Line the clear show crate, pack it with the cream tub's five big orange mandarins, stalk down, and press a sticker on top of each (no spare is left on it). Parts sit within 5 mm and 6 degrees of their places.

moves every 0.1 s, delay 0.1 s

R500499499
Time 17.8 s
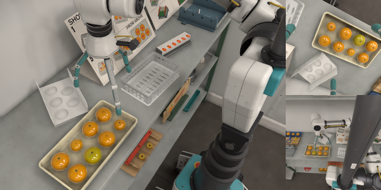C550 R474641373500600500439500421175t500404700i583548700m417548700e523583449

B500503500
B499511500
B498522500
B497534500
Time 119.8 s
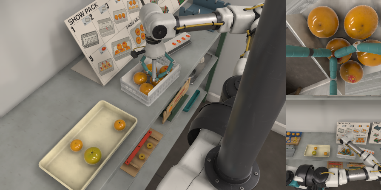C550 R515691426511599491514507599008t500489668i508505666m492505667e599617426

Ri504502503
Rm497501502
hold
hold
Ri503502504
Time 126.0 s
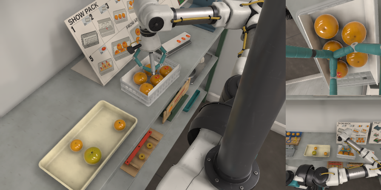C550 R508681424510599495495506600000t500494667i505503667m495503667e594615428

R487498470498517498500
Rt500503498i496498497m504498498
Rt500506496i492496495m508496496
Rt500509495i490494494m510494494
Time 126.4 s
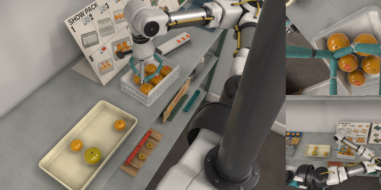C550 R504681414511599491514507599000t500494667i505503667m495503667e587616430

Rt500508496m509494495
hold
R500501499
R500507498501500500500
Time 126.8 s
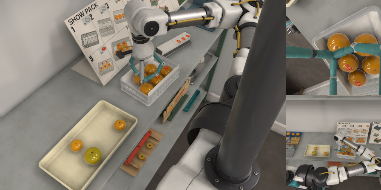C550 R504681414511599490514508599000t500495666i504502667m496503667e587616430

R499514498
R499520497
R499521498501500501500
R500518498
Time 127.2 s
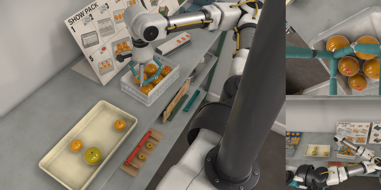C550 R504686414511599491514507599000t500495666i504502667m496503667e586617430

R500513498
R501509498
hold
R500502499
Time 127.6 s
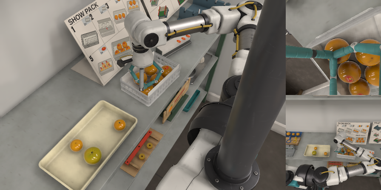C550 R504691414511599492514507599000t500495667i504502667m496502667e587618430

R501501498t500506496i492496495m508496495
Rt500501498i497499498m503498498
R503501497t500496500i503502500m497502500
R504500496t500494501i505503501m495503501
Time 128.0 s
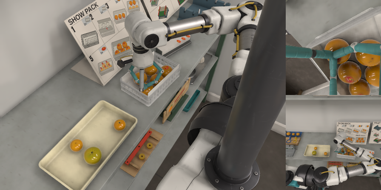C550 R504691414510599492514507599000t500494666i505502666m495503666e587618430

hold
Ri504503502m496502502
Ri503502502m497501502
Rm498501502
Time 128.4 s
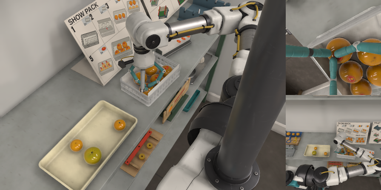C550 R504691413510599492514507599008t500489667i508505666m491505666e588618430

Ri503502503m498501502
Rm498501502
Rm498501502
R500498498i503502503m498501502
R501493499
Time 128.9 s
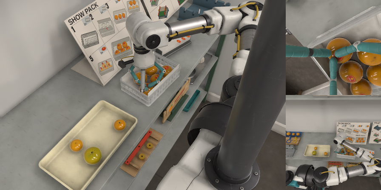C550 R505691413510599492514507599009t500489667i509505666m491505667e588618430

R501482500i504503503
R504472505
R511471521501498501500i499500499m501500499
R521478538502495501500i498498498m501499499
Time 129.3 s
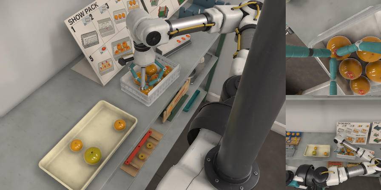C550 R505687413510599492514507599013t500489667i512508669m489506669e588617430

R530487556503493502500i497498498m501499499
R536494566504491503500
R539498571504491503500
R540500572504491503500
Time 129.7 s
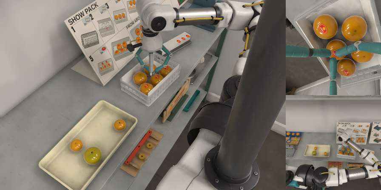C550 R512682429508600495508505600010t500489667i510506667m490505668e598616426

R540501573505491503500
R540500573505491503500
R540500573505491504500
R540500573505491504500
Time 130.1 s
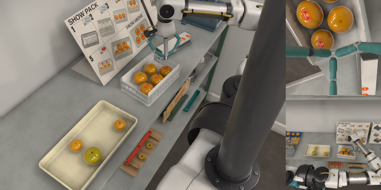C550 R526682456504600500497501600010t500489667i509506667m490505668e609616420

R540500573505490503500
R539500572505491503500
R533500562505492502500
R526499549504494502500
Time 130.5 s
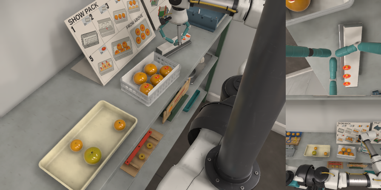C550 R537683477501600503488497599010t500489667i509506667m490505668e610615419

R516499529503496501500
hold
R503499503502499500500
hold
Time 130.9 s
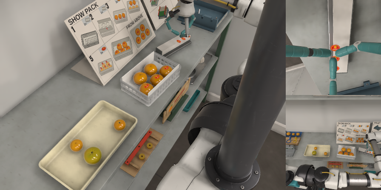C550 R543683490498600506482494598010t500489667i509506667m490505668e610616420

hold
hold
hold
hold
R499498498
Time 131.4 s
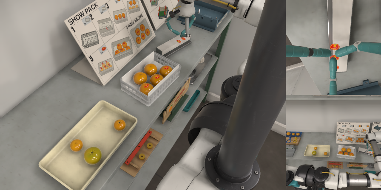C550 R543683490499600507482493598010t500489667i509506667m490505668e610616419

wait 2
R500502498
R500508498
R500517498
R500524499
R500525498
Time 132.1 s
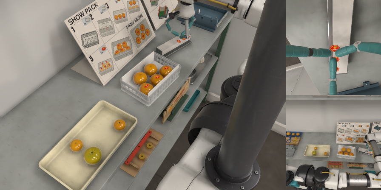C550 R543685490498600507482493598010t500489667i509506667m490505668e610616419

R500521498
R500514498
Rt500502500i498499500m503499500
R500503499t500505500i496497500m505498500
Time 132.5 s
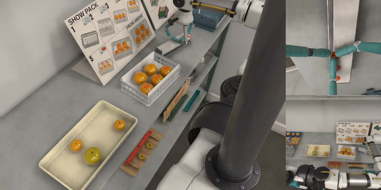C550 R543693490499600507482493598010t500489667i509506667m490505668e610616419

R500501500m504498500
Rt500505501i496498501m504498501
R500500501t500505500i496498501m504498501
Rt500502499i498499500m502499500
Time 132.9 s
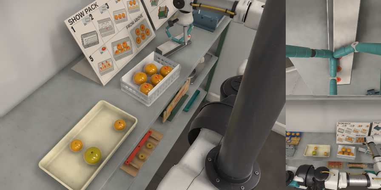C550 R543693490498600507482493598000t500493668i506503667m494503667e610616419

Rt500505496i494497496m506496496
R500499500t500509495i490495494m510494494
R500494499t500509495i489495494m511494494
R499483498500501500500t500509495
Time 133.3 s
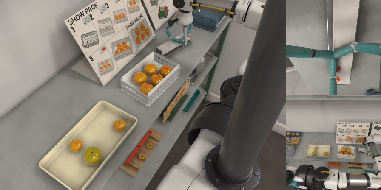C550 R543693490498600507482493598000t500494667i505502667m495502667e610617419

R496474495500505501500
R485471480499516503500
R472476463498530504500
R460483448498542506500
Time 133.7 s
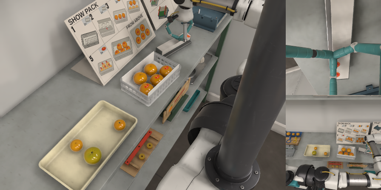C550 R542688489498600507487493599000t500495667i505503667m496502667e610616419

R452488439498550507500
R449491434497554507500
R448492432497556508500
R448493432496557508500
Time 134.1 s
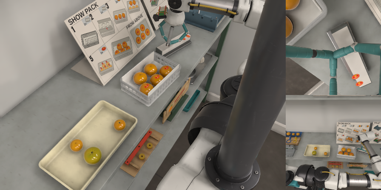C550 R528683472494600507536495593000t500495667i505503667m496502667e611615419

R449493433497556508500
R456494442497549507500
R465495454498539506500t500504498i495497498m505497498
R478496470498524504500t500502499i497498499m503498499
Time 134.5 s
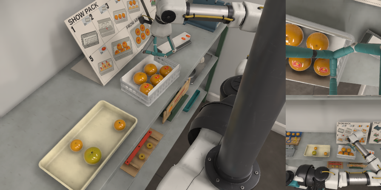C550 R512682451491599509582502557000t500495667i505503667m496502667e607617421

Ri497499499m503499499
R497498494499505501500t500502498m503499498
R500499498
hold
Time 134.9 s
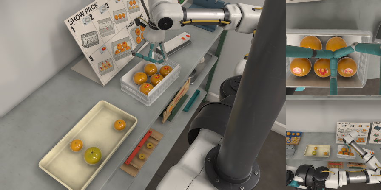C550 R506681444490599509592506538000t500494668i505503668m495503668e604617423

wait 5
Ri497499498
hold
hold
R501504499
R501510499
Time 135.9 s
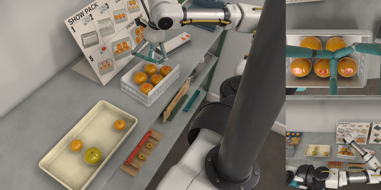C550 R506681444489599509593506537000t500494667i505503667m495503668e604617423

R501518499
R500522499
R500520498t500503499
R500516498
